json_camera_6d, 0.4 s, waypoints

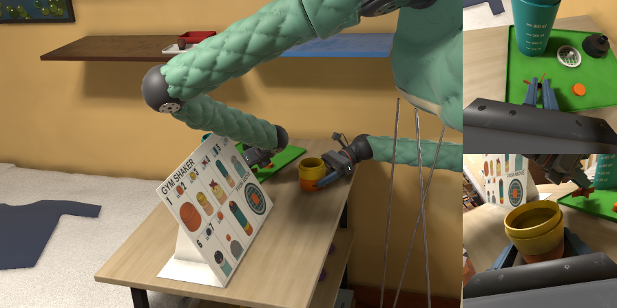R 268 78 1858, -85 49 -19, -39 -35 85, 85. L 56 39 1923, -37 41 83, 80 -31 51, 11. Base. Camera 889, -9 -91 -41
{"right": {"position": [0.268, 0.078, 1.858], "rotation": [-0.351, -0.802, -0.484, -0.389, -0.346, 0.854], "gripper": 0.085}, "left": {"position": [0.056, 0.039, 1.923], "rotation": [-0.470, -0.857, 0.213, 0.802, -0.313, 0.509], "gripper": 0.011}, "base": [0.000, 0.000, 0.000]}

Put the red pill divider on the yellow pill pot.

{"right": {"position": [0.268, 0.078, 1.858], "rotation": [-0.354, -0.800, -0.485, -0.388, -0.346, 0.854], "gripper": 0.075}, "left": {"position": [0.152, -0.034, 1.846], "rotation": [-0.439, -0.867, 0.235, 0.834, -0.295, 0.467], "gripper": 0.000}, "base": [0.000, 0.000, 0.000]}
